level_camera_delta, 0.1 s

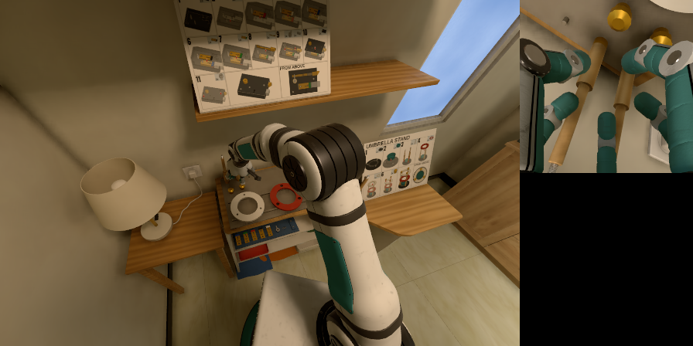R -97 675 587, -12 92 37, -99 -12 -1, 52, tips 0 -34 147, 32 -11 146, 20 28 147, -20 28 147, -33 -10 147. Camera 817, 0 75 66, 100 0 0

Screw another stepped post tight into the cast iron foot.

R499500505498500499500t500500500i500500500m500500500r500500500l501500500
